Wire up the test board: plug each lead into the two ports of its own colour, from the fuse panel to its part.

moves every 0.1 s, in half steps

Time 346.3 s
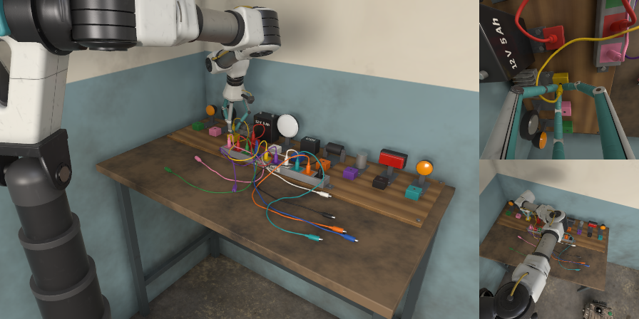C527 R494637583495597524403501475006t500492697i510507698m493501697e511532480

R503510493
R501512498m518493493
R497512501t500513496i481488492
R496512500
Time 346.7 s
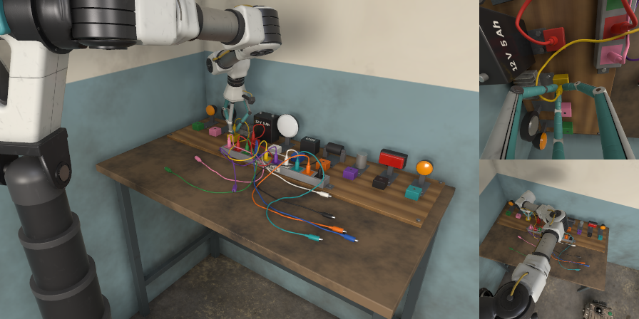C527 R494637583495597524403501475006t500491697i510507698m493501697e511532480

hold
R494512498
hold
hold
R487506499498500488500
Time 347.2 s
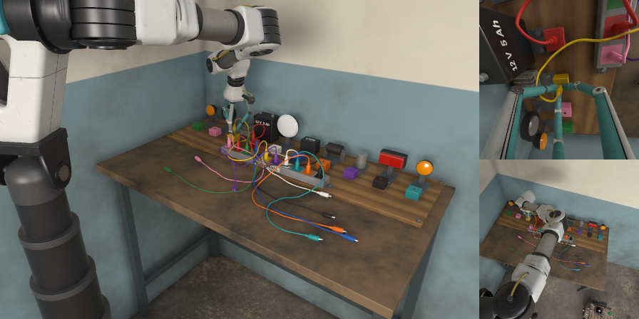C527 R494637583495597524403501475006t500491698i510507698m493501697e511532481

R485504500496500479500
R483506499496500479500
R487512499
hold
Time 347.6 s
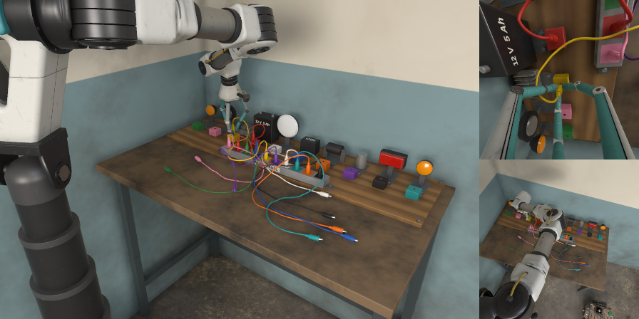C527 R493637583504597523404510475006t500491698i510507698m493501697e508531483

hold
hold
R494504498
R496496498
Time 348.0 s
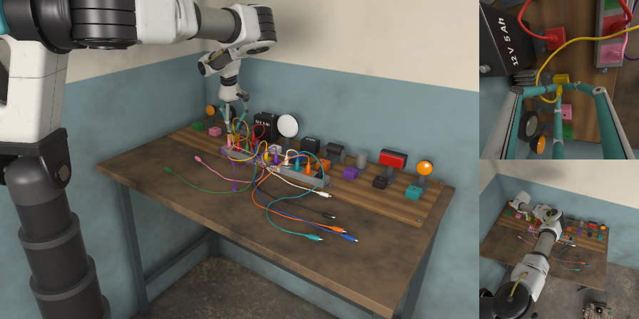C527 R493637583505597523404510475006t500491698i510507698m492501697e508531483

R496494498
R498494499
R498498499
R498500499
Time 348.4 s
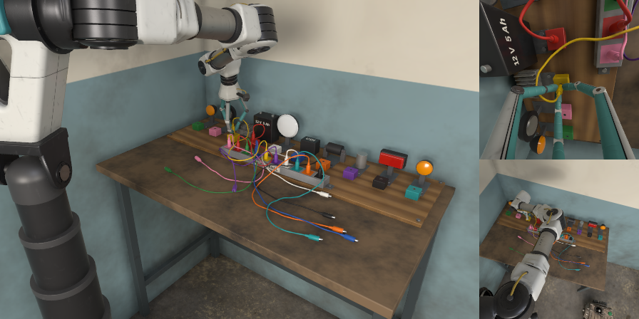C527 R494637583505597522404510475006t500491698i510507699m492502698e508531483

R496502498t500508498i487491495m512496496
R494502498t500508497i486490494m513495495
R495504496t500511496i484489493m515494494
R498506495t500513495i481488492m518493493
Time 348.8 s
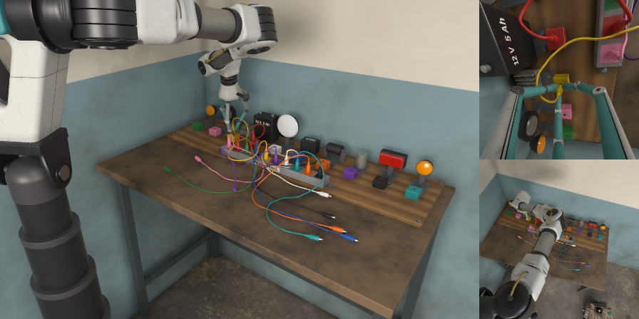C527 R493637583505597522404510475007t500491698i510507699m492502698e508531483

R499506497m519492492
R499508497
hold
R496510498
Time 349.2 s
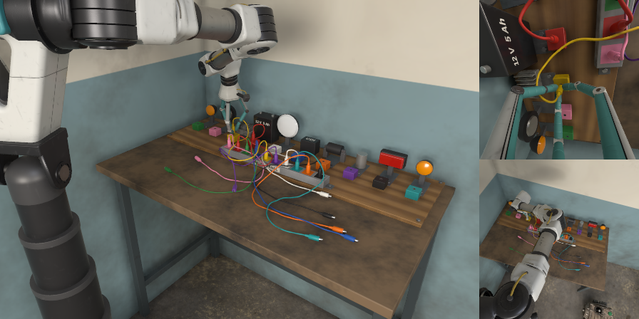C527 R494637583504597523404510475006t500492698i510507699m492502698e508531483

hold
R497510497
hold
R497510497
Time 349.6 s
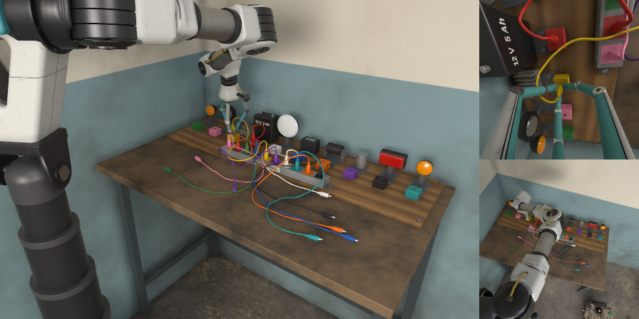C527 R494637583504597523404510475006t500492698i510507699m492501698e508531483

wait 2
R496502498
R496496498
R498492499
R498490499
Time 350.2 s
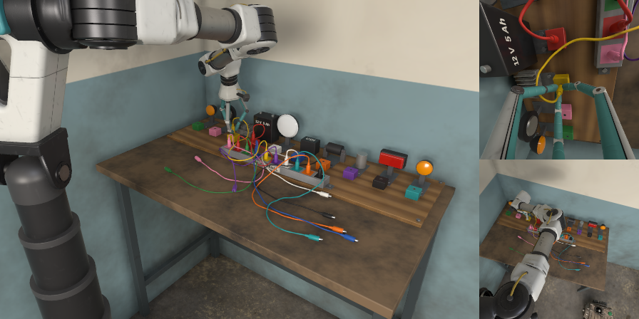C527 R494637583504597522404510475006t500492698i510507699m493502698e508531483

R498490499
Rt500508498i487491495m512496496
hold
hold
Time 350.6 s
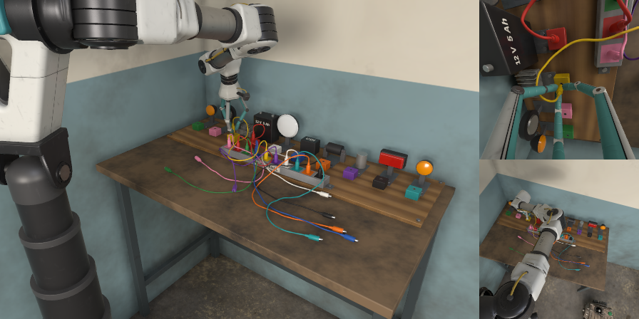C527 R494636583504597522404510475007t500491698i510508699m492502698e509531483

Ri486490494m513495495
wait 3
R500498496
R501498494
R501500494
